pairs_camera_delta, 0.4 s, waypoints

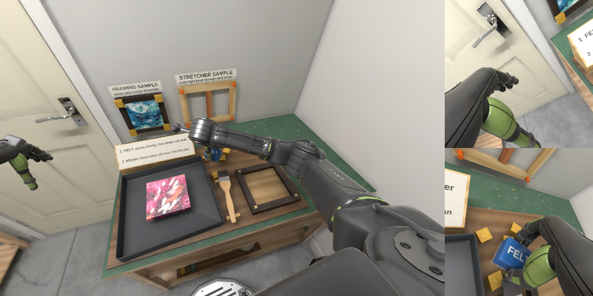R -38 19 689, 0 71 70, 34 -66 67, 39, tips 15 19 124, 23 73 125, 5 73 125, -10 43 56, -22 42 51. L -565 71 520, 0 71 70, 35 66 -66, 96, tips 15 12 123, 21 -106 124, 4 -106 125, -13 -107 122, -28 -104 102. Base. Camera 1428, 0 -71 -71

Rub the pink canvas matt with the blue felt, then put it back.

R: position x=-87 y=+39 z=-39 rotation rx=-0.2 ry=-9.8 rz=-9.3 grip=-15 thumb thumb_x=+4 thumb_y=+38 thumb_z=-13 index index_x=-2 index_y=-20 index_z=-5 middle middle_x=+0 middle_y=-19 middle_z=-7 ring ring_x=+0 ring_y=+0 ring_z=+0 little little_x=+0 little_y=+0 little_z=+0 | L: position x=+0 y=+0 z=+0 rotation rx=+0.1 ry=+0.0 rz=+0.0 | base forward=+0 left=+0 turn_left=+0.0
